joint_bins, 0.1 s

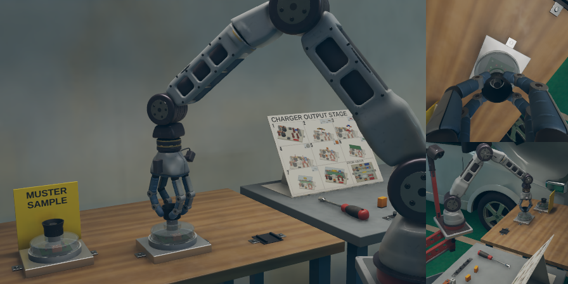R joints 19 30 100 0 51 -168, 823 -182 100, 0 0 -100, -86 51 0, 19, tips 19 -18 146, 18 18 146, -18 17 146, -18 -17 146. Torso joints 383. Base. Camera 619 946 455, 9 -98 -16, -100 -8 -2

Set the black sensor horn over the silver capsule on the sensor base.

128 128 128 128 127 130 8 128 128 128 128 128 128 128 128 128 128 128 128 128 128 128 128
